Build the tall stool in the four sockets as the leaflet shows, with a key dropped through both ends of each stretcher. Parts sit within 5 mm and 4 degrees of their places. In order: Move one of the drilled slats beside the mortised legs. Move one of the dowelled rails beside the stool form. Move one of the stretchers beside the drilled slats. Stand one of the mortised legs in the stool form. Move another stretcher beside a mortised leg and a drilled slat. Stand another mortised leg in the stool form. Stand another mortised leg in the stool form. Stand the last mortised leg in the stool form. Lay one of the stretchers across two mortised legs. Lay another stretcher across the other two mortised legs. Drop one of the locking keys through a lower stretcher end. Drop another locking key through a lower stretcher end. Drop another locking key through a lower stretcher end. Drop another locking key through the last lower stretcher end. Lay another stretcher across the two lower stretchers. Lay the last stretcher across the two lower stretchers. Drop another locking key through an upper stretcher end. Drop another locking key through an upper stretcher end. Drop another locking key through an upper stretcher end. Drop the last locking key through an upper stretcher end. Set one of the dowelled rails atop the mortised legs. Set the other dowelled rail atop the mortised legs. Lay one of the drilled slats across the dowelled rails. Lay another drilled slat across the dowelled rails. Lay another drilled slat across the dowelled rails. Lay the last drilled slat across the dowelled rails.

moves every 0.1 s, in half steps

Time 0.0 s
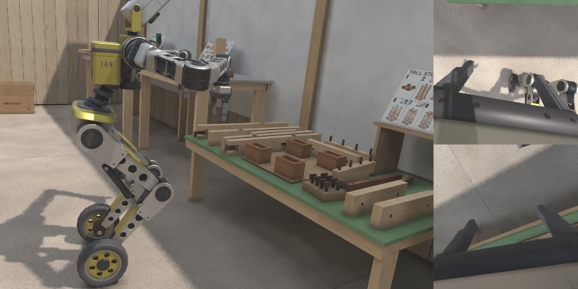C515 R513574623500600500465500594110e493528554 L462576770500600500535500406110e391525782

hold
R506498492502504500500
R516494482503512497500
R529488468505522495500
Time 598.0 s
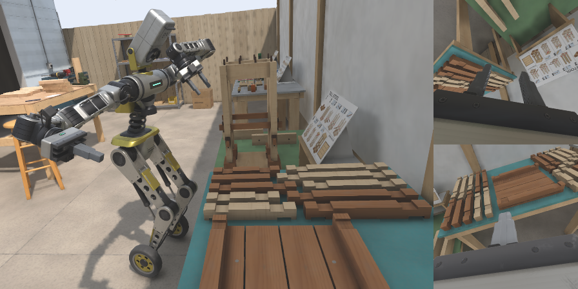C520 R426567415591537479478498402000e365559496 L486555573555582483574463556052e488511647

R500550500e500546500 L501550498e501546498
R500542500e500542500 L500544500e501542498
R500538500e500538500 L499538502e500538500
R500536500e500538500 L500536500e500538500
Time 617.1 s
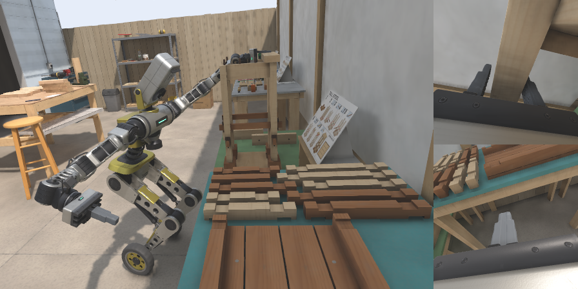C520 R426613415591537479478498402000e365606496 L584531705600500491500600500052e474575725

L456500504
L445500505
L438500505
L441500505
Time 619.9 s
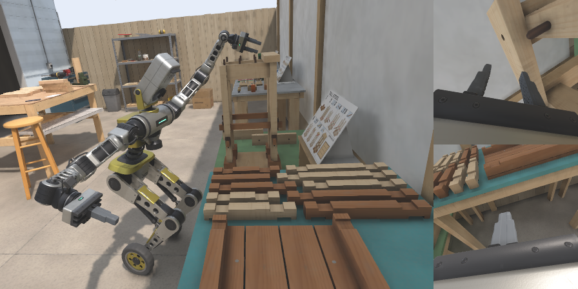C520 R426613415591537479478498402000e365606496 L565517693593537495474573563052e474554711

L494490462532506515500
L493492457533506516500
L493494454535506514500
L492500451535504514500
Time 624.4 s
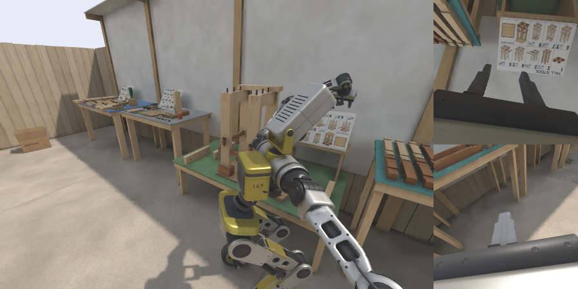C522 R672619258590537521524499403000e580611304 L689558526550570551433494574053e605555526

L505602482481502513500
L502602478481500511500
L500602478481500511500
L498602476481500513500
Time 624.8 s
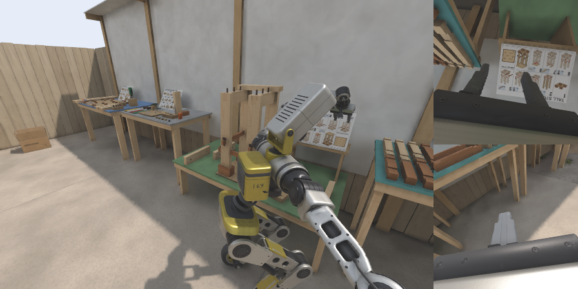C522 R672619258590537521524499403000e580611304 L689580521544580541433499575059e607564532

L496602474481500513500e506534521
L492602471481500513500
L490600473483498513500
L492600475483498513500
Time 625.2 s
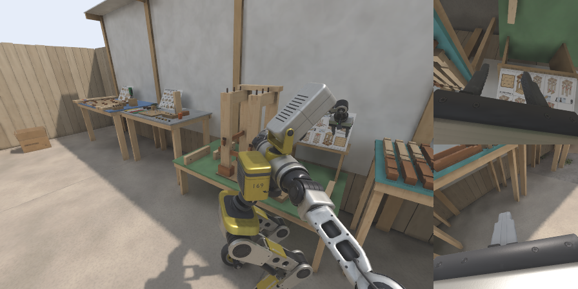C522 R672619258590537521523498403000e580611304 L688602516536588530433503574059e609572536

L490600475483498513500
L488600477485498513500
L490600477485498513500
L490600479485496513500
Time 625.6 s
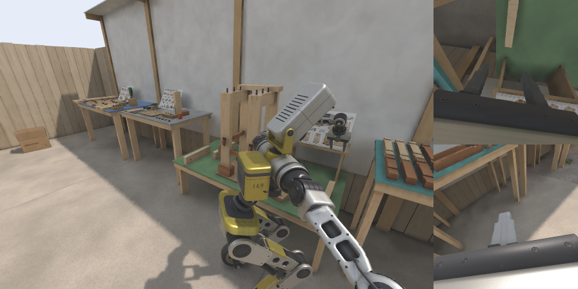C522 R672619258590537521523499403000e580611304 L686624510527594519431505572059e611581539

L489600481487496513500e510538503
L489600481487496515500e510534499
L491600481487494515500
L491600483487494515500
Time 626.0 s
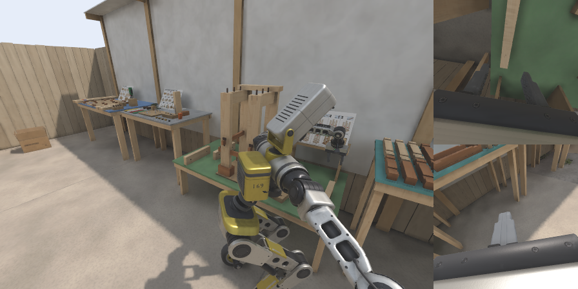C522 R672619258590537521523499403000e580612304 L684646506516598511428504569059e613589539

L491600483489494515500
L493600483489494515500
L495598484489494515500
L495582488491494513500
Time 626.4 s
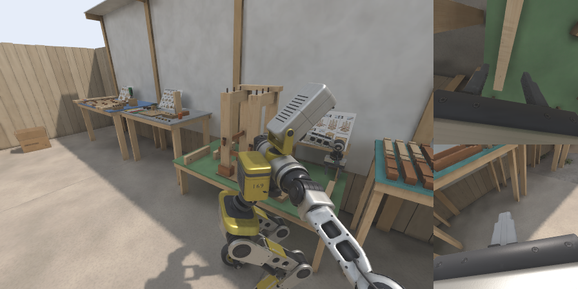C522 R672619258590537521523498403000e580611304 L682667503504600503424502565059e617600535

L497560490495494510500
L498530494
L498510498
hold
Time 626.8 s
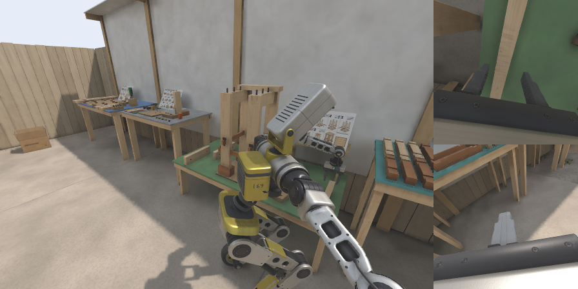C522 R672619258590537521523498403000e580611304 L681675501500600500423500563059e619604533

L500500502
L500504502
L502528500498500500500
L502556500
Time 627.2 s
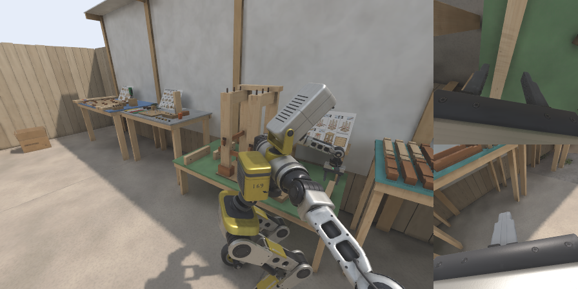C522 R672619258590537521523498403000e580611304 L681676502500600500423500563059e619605533

L500570500
L500570498
L502568500
L502568500
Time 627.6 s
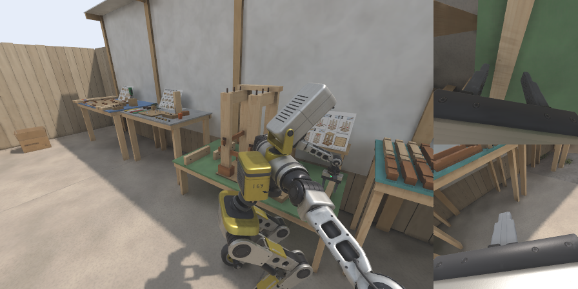C522 R672619258590537521523498403000e580611304 L682693502500600500423500563059e620613530

L500568500
L500564500
L500550500
L500536500
